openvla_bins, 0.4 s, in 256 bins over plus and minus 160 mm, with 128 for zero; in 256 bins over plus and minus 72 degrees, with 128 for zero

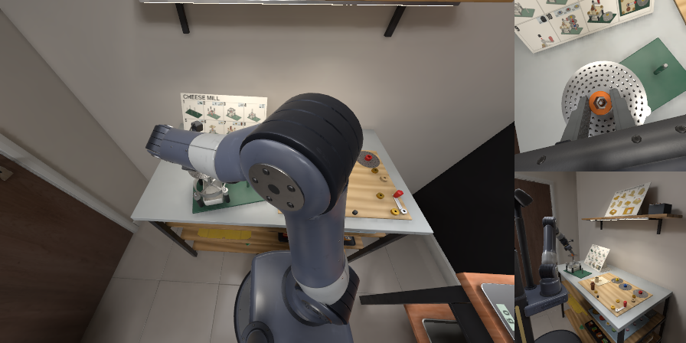R -195 -33 615, 6 14 99, 99 8 -7, 28. Base. Camera 679, 0 -62 -78

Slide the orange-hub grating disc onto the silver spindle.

128 144 149 128 128 128 0 128 128 128
